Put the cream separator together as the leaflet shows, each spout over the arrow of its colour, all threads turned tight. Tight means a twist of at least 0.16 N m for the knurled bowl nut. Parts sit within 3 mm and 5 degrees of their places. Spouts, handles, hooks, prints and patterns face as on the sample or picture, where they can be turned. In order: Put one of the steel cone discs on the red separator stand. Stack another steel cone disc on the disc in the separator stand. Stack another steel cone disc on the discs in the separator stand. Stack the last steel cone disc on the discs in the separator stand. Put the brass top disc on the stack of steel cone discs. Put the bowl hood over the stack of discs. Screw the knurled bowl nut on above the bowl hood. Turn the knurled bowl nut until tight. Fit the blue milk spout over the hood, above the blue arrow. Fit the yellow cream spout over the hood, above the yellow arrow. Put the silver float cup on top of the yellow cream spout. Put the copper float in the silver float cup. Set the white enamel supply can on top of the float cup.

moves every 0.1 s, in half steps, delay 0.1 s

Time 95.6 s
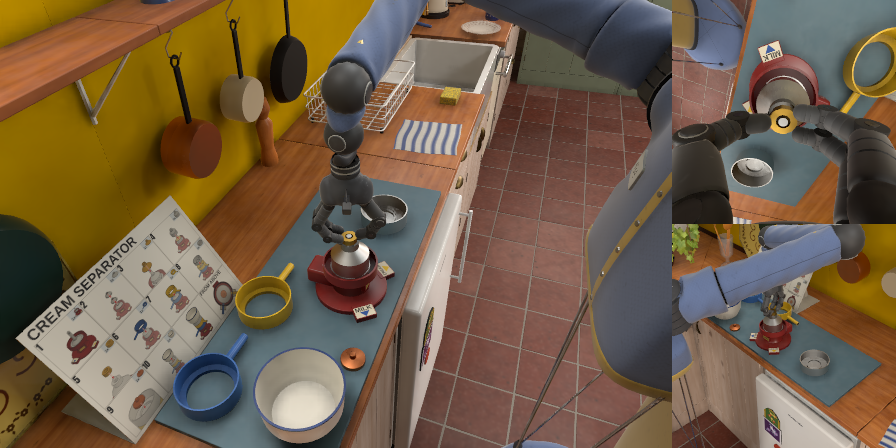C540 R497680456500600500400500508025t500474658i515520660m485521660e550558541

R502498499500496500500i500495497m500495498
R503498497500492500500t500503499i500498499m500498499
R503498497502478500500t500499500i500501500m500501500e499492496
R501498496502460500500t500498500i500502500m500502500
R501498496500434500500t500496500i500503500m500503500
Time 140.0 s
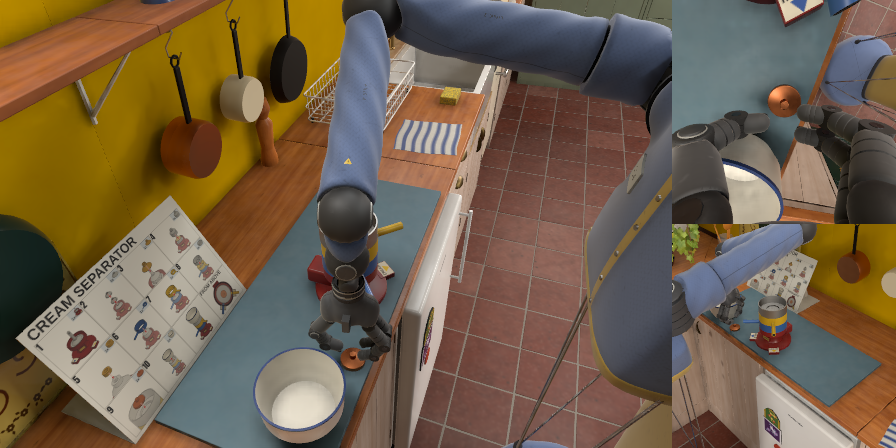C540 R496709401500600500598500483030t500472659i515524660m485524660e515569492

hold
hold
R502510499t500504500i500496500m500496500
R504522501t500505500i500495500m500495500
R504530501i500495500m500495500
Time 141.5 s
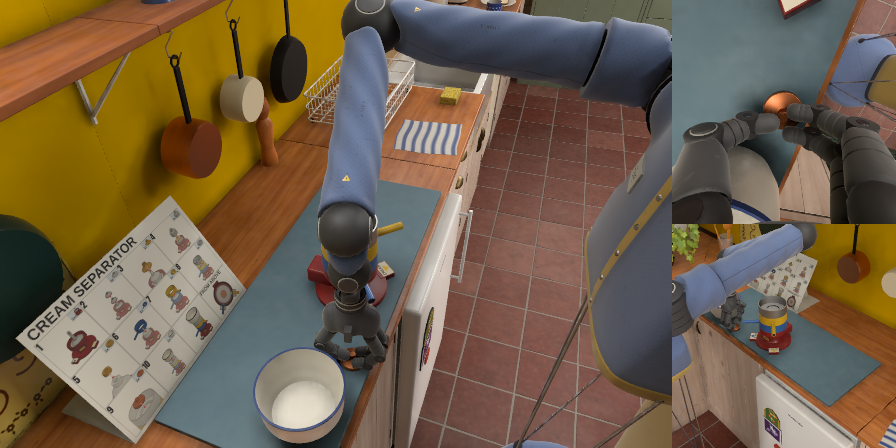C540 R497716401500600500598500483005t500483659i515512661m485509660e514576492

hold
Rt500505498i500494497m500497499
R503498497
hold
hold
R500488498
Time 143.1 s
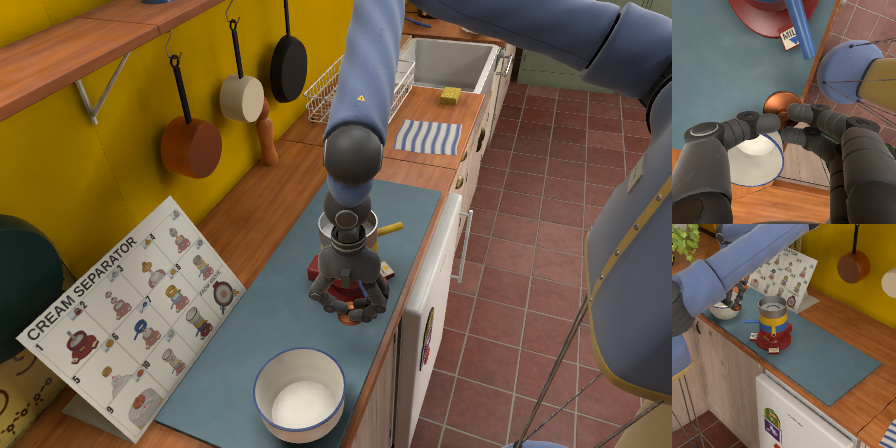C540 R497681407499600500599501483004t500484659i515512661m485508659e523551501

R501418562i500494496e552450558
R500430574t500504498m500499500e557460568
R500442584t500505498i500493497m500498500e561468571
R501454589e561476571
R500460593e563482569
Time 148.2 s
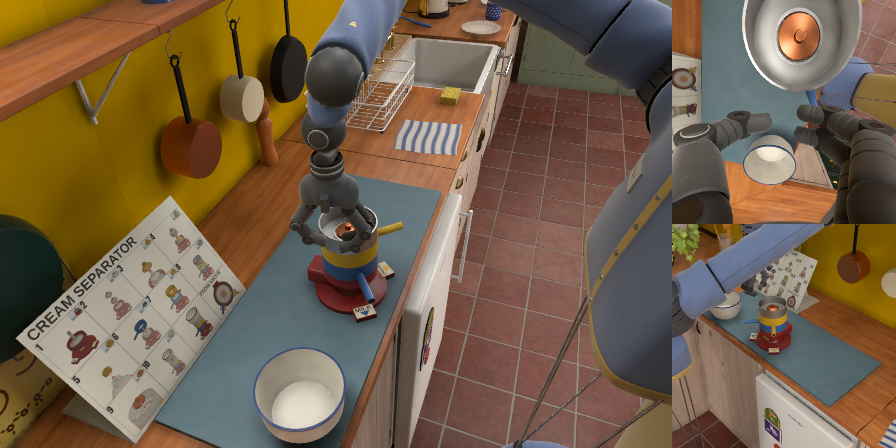C540 R489664430501600501599499483027t500474659i515524660m485523660e539539519

R472512394e444518418
R471512394e447520415
R468514395e449524413
R468516395e454522412
R470516396
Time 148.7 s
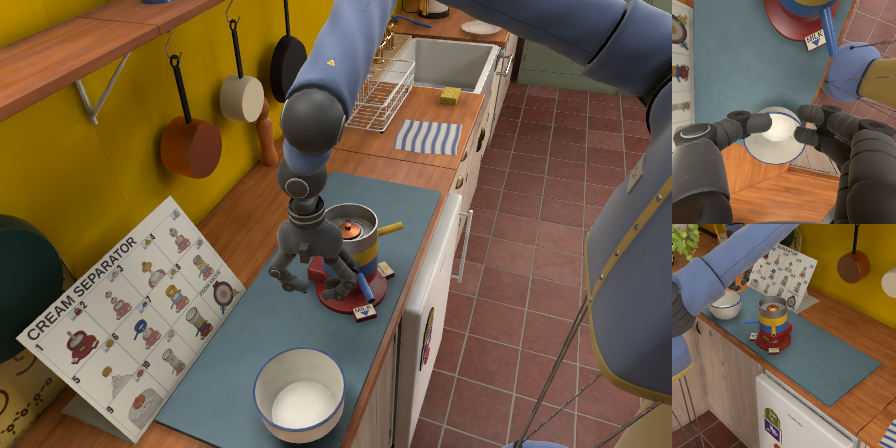C540 R481668403501600501599499483027t500474659i515524660m485524660e524543496

R472518398
R474532405
R476550414
R482564438e472550438
R491572463e479550460
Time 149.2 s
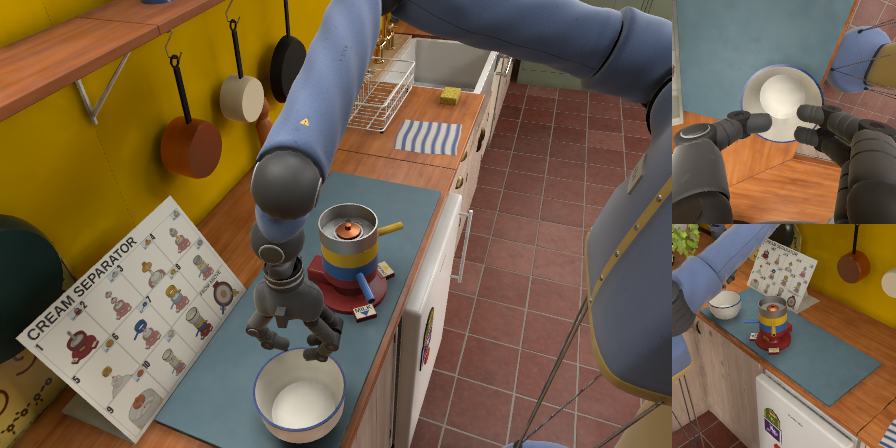C540 R473678378501600501599499483027t500474659i515524660m485524660e513551471

R498560483
R501540494
R502518500
R504506501
hold
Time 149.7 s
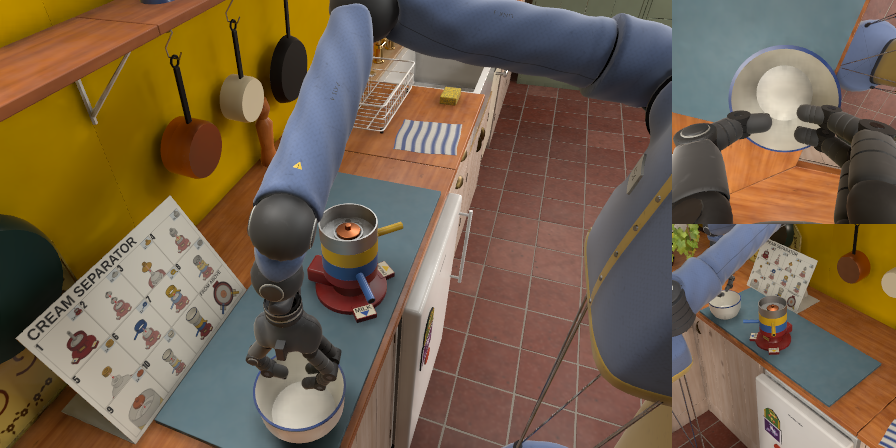C540 R471690375500600500599500483027t500474659i515524660m485524660e510560465

hold
hold
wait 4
Rt500496503i500504503m500504503
Rt500475511i500525512m500525512
Rt500441511i500560513m500560513
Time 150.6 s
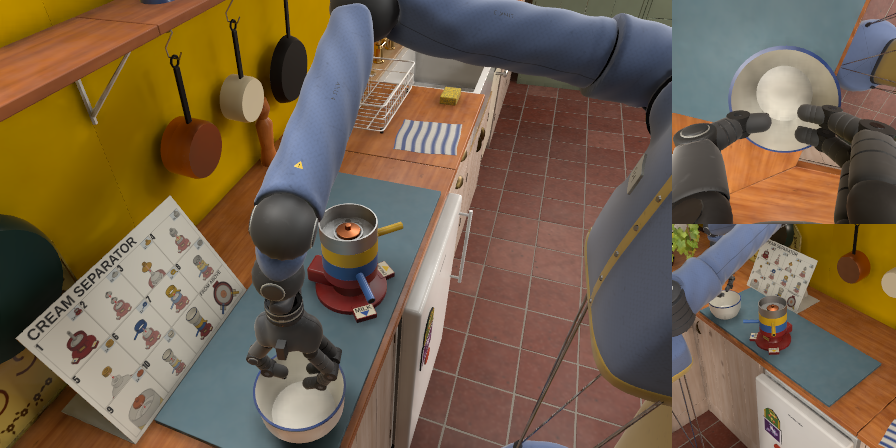C540 R472690375500600500599500483033t500471661i515527662m485527663e510560465

Rt500426499i500574501m500574501
Rt500438488i500562489m500562489
Rt500466487
Ri500518491m500518491
Rt500493495m500509495
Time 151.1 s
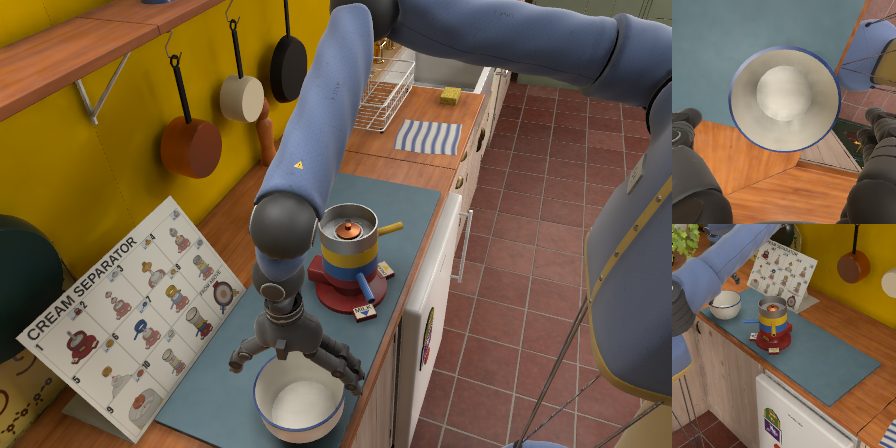C540 R472690375500600500599500483152t500386660i515612664m485612664e510560465

hold
R502506500t500503504i500495503m500496502
R504518501t500504504i500495502
R504528501t500506505i500495502
R502530499t500507505i500496503m500496502
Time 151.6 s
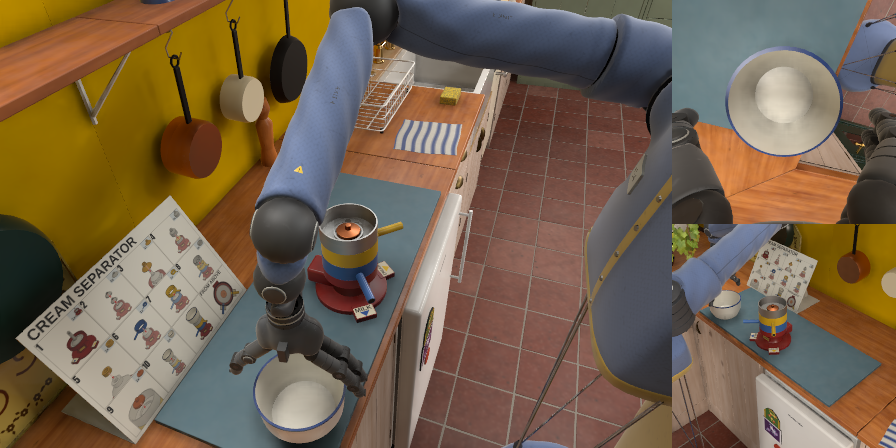C540 R472692375500600500599500483152t500385660i515614663m485614663e510562466

R502526499i500495504m500496502
R503518497t500504504m500496503
R502510499t500503503i500494505m500494505
R502504499t500504503i500494504
Rt500506504i500494504m500493504
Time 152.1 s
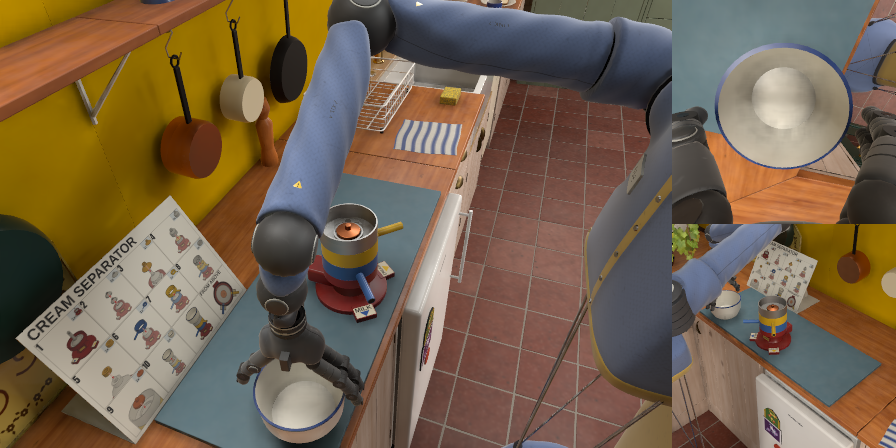C540 R472699375500600500599500483152t500393667i515606668m485607667e509566465

Ri500494504m500493504
R500498498t500504503i500495503m500495504
Rt500504503i500495504
Rt500504503i500495503m500496503
Rt500505503i500495503m500493504
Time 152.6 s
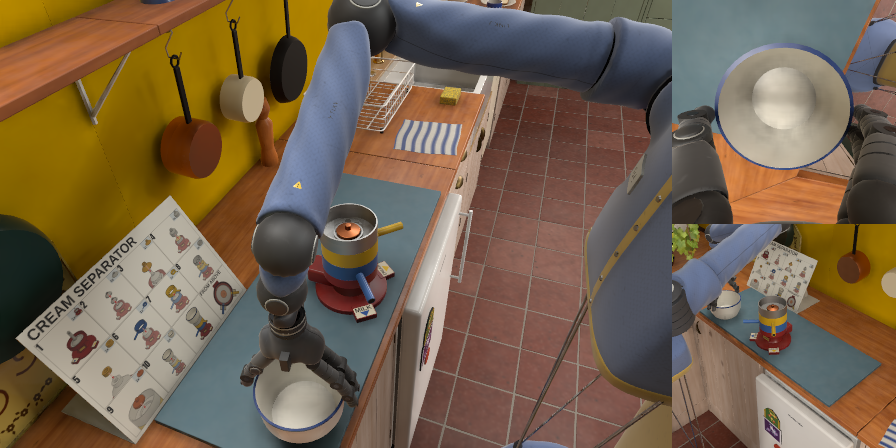C540 R472699375500600500599500483152t500400672i515598674m485600673e509566465

Rt500505503i500493504m500493504
Rt500505503m500494504
Rt500504502i500499500m500494502
Rt500502500i500496501m500497501
Rt500507502i500491503m500493502
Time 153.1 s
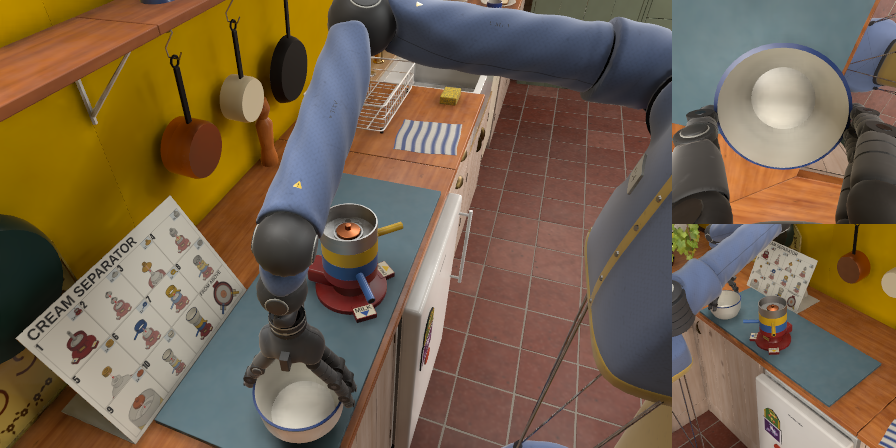C540 R472699375500600500599500483152t500404675i515593677m485593677e509566465

Rt500513505i500487505m500489504
Rt500515506i500487505m500488504
Rt500519507i500484505m500486505
hold
R502494499t500518507
R502484499
R500464498500500502500
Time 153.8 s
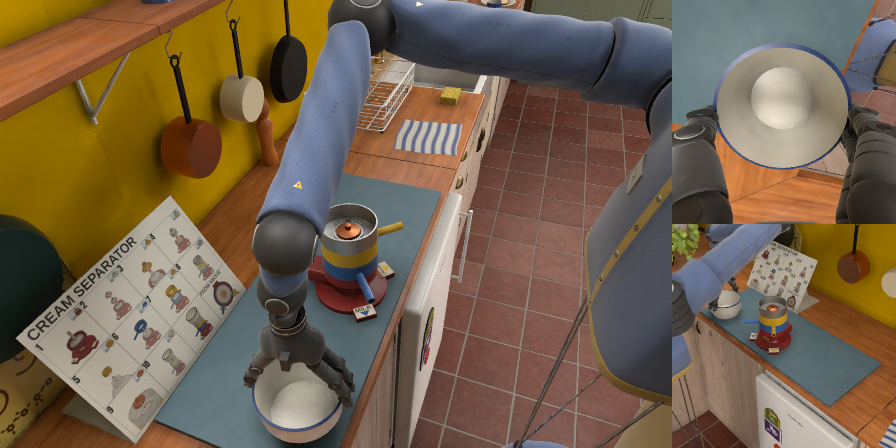C540 R472698375500600500599500483152t500405675i515590678m485591678e509566465

R502444500
R505422503e513450514
R508406510e518436517
R507396520
R511398530
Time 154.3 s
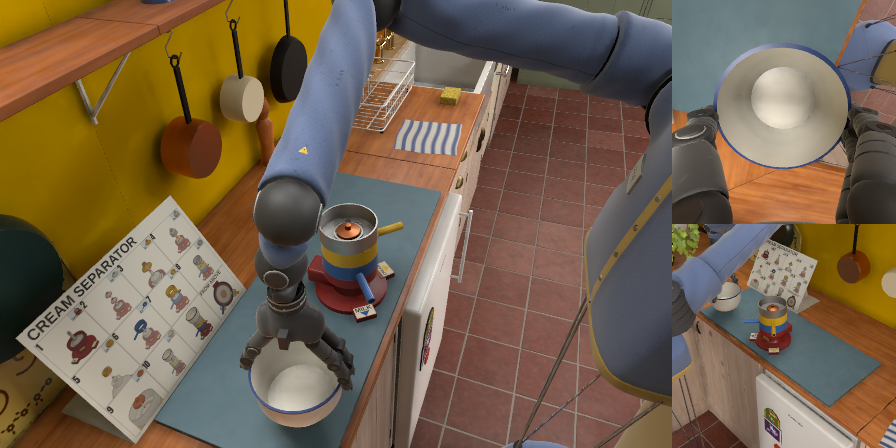C540 R472683377499600500599501483152t500405675i515590678m485591678e512555469

R513404540
R517408549
R520418561e537448559
R525426572e543450568
R528438579e544460573
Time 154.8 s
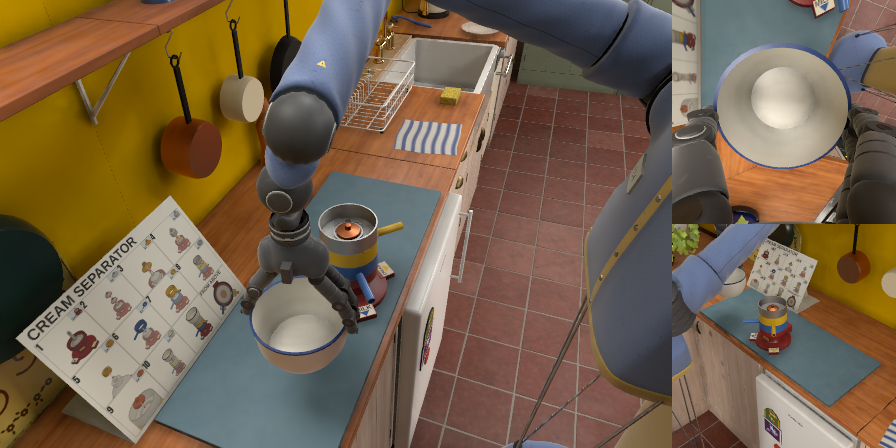C540 R476658389499600500599501483152t500405675i515590678m485591678e521539482

R529448583e547464576
R529456590e560442566
R531466592t500519507i500486504m500488504e562446565
R532470594e560468575
R534476595e557488580
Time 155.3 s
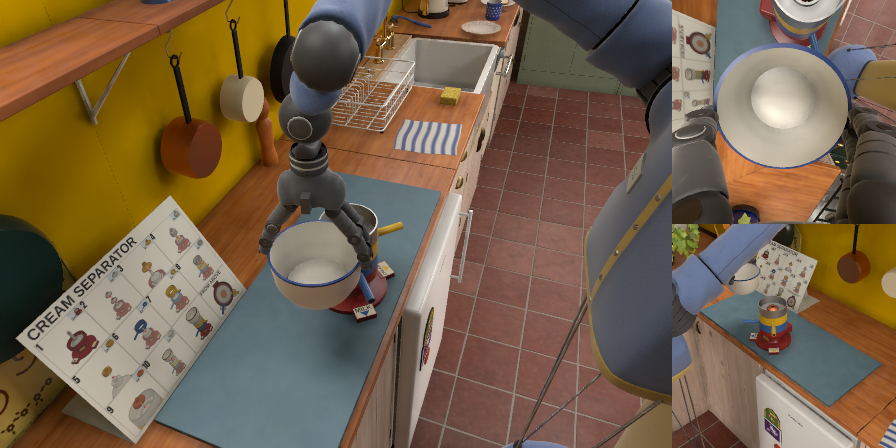C540 R484645413499600500599501483152t500405675i515590678m485591678e536525502

R532478594e557492578
R532478594e560494575
R532476594e564494574
R532476594e567496572
R532486588502502499500e560502564
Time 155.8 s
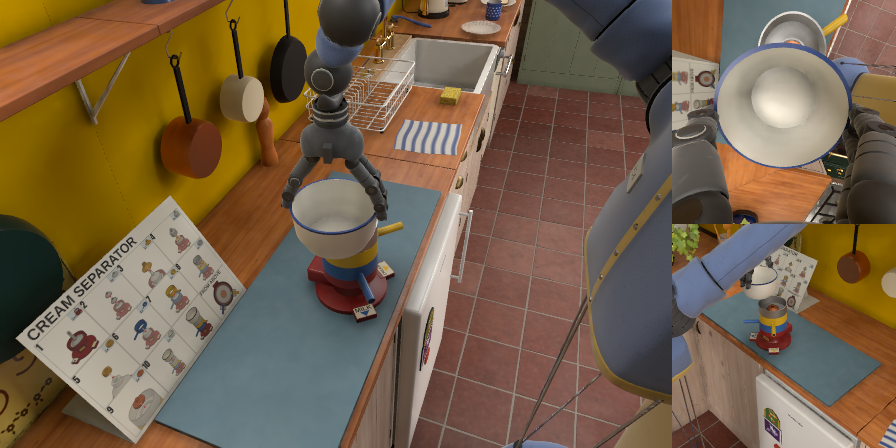C540 R493640439499600499599501483152t500405675i515590677m485591677e553522524

R526502577e548512555
R518518552e527518540
R509526523e505520520
R503522503e496516507
R501508496e497510503
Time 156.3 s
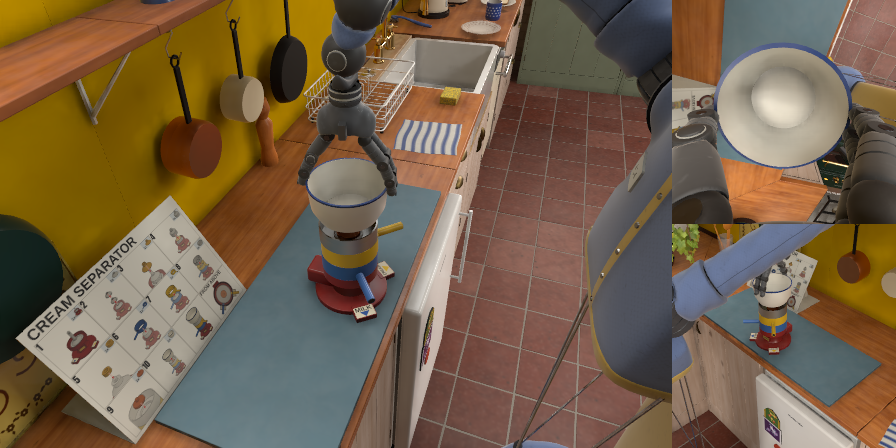C540 R499643457499600500598500482152t500405675i515590677m485591677e564524536

Re501504504
hold
hold
hold
hold
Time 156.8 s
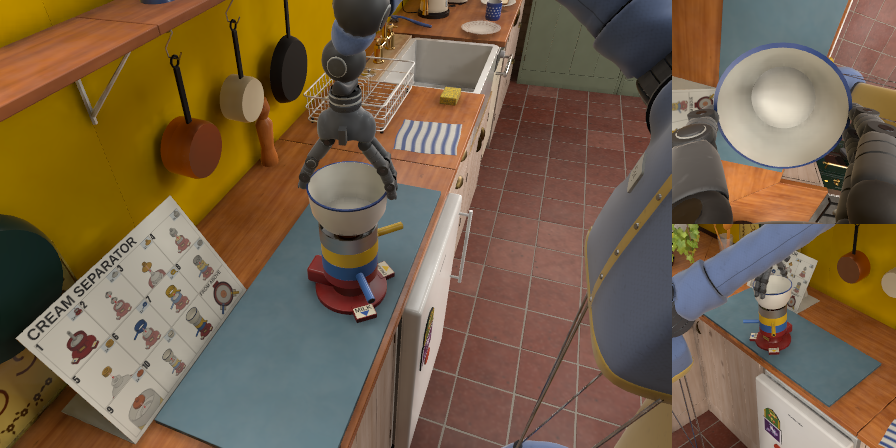C540 R499644457500600500598500482152t500405675i515590677m485591677e564525536

R499496494
hold
hold
hold
R501502496
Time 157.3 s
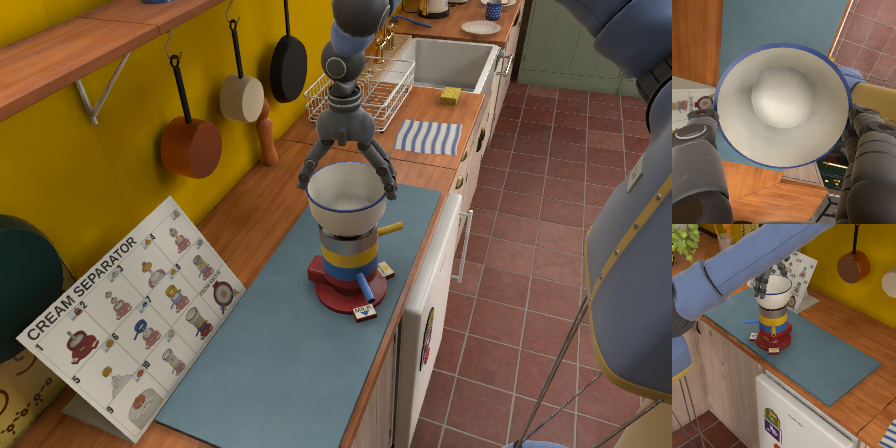C540 R498644456500600500598500482152t500405675i515590677m485591677e563525536

R501510496
R499512498
R500510498
R503504497
hold
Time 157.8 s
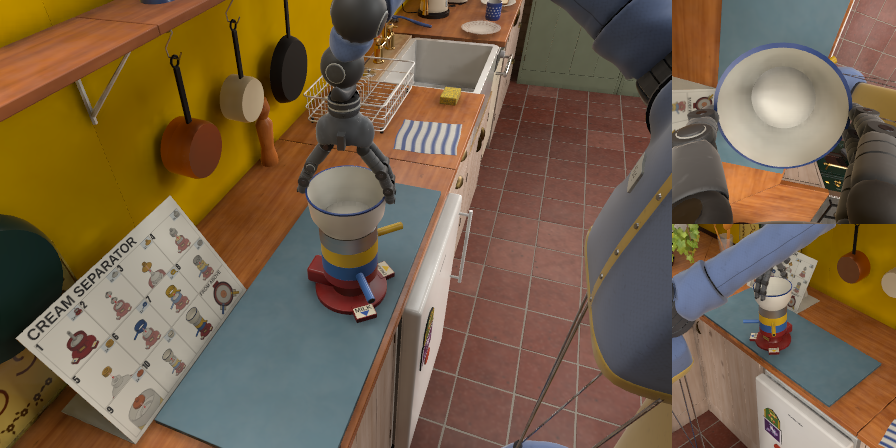C540 R498647457500600500598500482152t500405675i515590677m485591677e562527536

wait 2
R501500496t500514506i500489504m500492503
Rt500505502i500496501m500497501
Rt500499500i500501500m500501500
R500496498t500498499i500502500m500502500
R500486498t500498499i500503500m500503499
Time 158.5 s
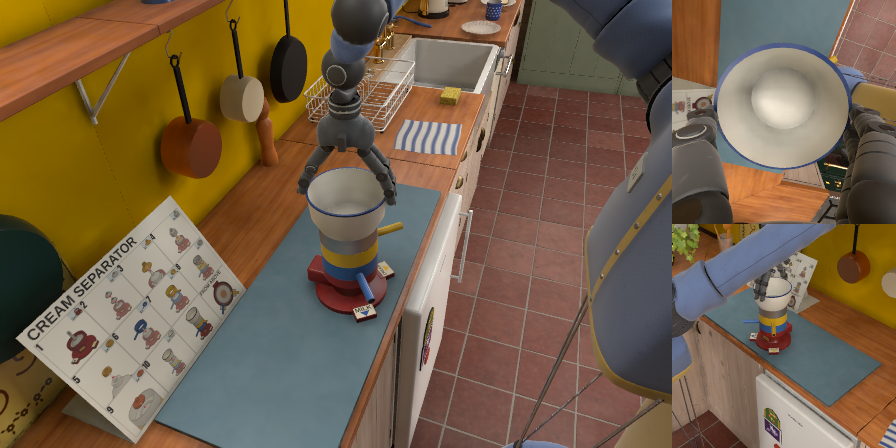C540 R498648456499600500598501482152t500403674i515592677m485592677e562527536

R501474496t500497498i500503499m500503498
R503454497499500498500t500491493i500510493m500510493e517478498
R503434497t500486490i500515489m500515489e525466498
R506414493500500500500t500490492m500512491
R515406489t500495496e535452492
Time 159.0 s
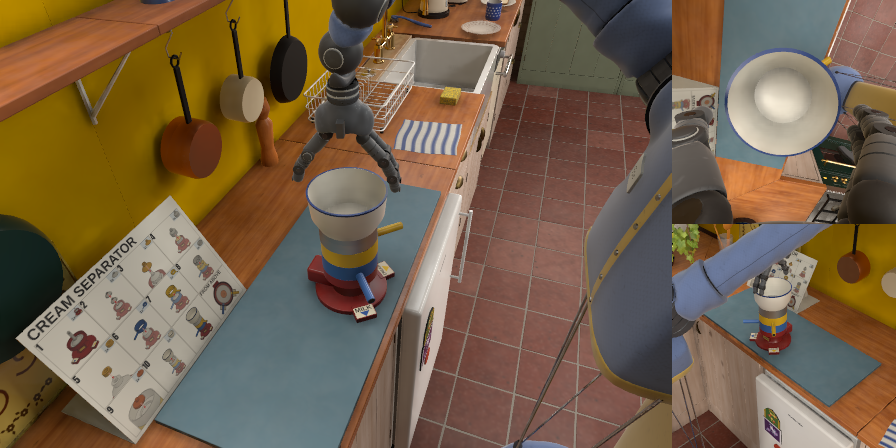C540 R498639457500600499598500482152t500394668i515602671m485602671e565522536

R531416481e544432480
R544434474e544436480
R541458475e531464491
R531478483e516488502
R516492492
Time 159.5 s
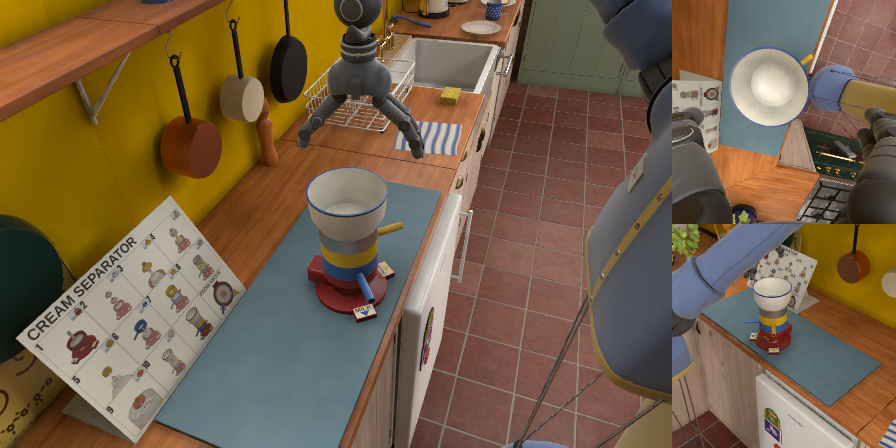C540 R505620453500600500598500482152t500389664i515610665m485609665e576507532

hold
R501498496
hold
hold
hold
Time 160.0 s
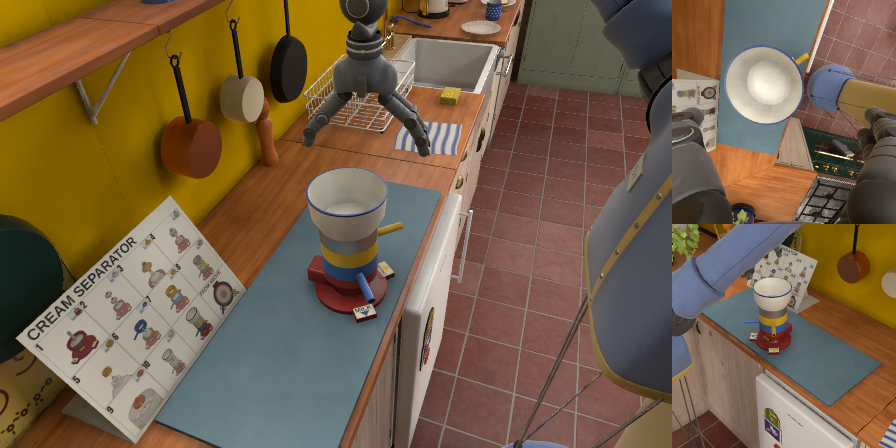C540 R508619452500600500598500482152t500389664i515610665m485609665e577506532

R503498497
R503498497
hold
hold
hold
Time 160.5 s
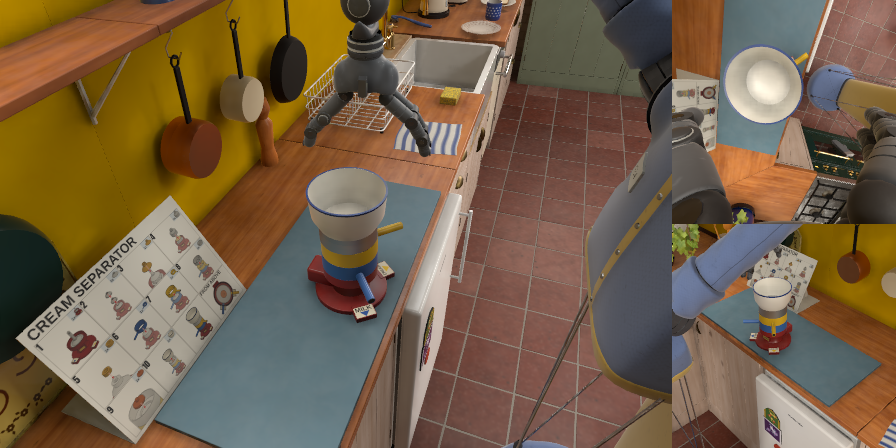C540 R508619451500600500598500482152t500389664i515610665m485609665e577506532

hold
hold
hold
R503498497
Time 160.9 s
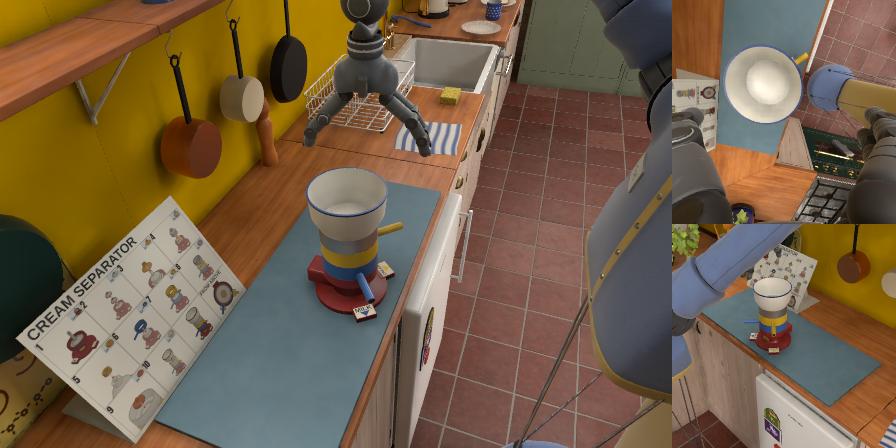C540 R508619451500600500598500482152t500389664i515610665m485609665e577506532

done
